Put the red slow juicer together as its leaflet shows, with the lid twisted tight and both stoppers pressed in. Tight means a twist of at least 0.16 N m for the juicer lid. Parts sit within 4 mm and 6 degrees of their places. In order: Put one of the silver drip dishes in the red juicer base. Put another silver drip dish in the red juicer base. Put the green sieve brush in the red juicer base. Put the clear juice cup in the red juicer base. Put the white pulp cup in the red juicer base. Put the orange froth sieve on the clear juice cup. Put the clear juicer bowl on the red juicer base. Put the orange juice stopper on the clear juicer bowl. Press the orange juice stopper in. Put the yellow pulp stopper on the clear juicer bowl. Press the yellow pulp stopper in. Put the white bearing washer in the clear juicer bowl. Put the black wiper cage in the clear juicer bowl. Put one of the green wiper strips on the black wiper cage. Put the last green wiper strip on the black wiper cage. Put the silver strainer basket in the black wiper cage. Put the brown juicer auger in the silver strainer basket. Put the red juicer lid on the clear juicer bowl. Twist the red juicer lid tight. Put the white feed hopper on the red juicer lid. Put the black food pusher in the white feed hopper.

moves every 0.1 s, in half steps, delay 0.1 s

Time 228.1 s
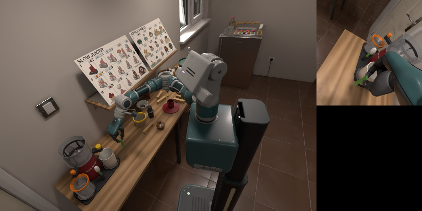C540 R423678392503600498435500424000t515536624i516558625m507545563r490543556l478541551e497634468

B509526498
B508520498
B506515498
B504510499
hold
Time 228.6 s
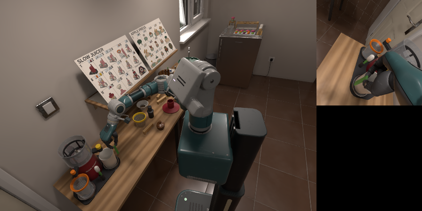C540 R418678385503600497434500425000t515536624i516558625m507545563r490543556l478541551e492634460

hold
hold
hold
hold
R495490493500504500500
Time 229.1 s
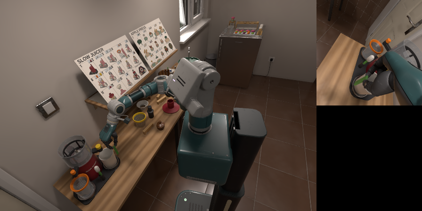C540 R418678385503600497434500425000t515536624i516558625m507545563r490543556l478541551e492634460

R490480490500510500500
R481468485500518500500
R473460482500524500500
R462444475500532500500
R455430472500540500500
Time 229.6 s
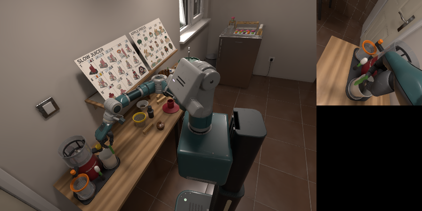C540 R412670381503600497422500437000t515536624i516558625m507545563r490543556l478541551e486630457

R446418465500546500500
R445414463498548500500e446444457
R441414462498550500500
R440416466498550498500
R436422467500550498500
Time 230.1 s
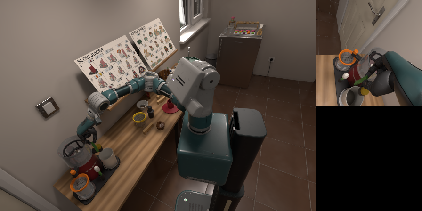C540 R397649373503600494403501474000t515536624i516558625m507545563r490543556l478541551e472616445

R429428468500550500500
R420444472502550502500
R411456478502550502500
R407470483503550503500e451464397
R409480486503550503500e457470390
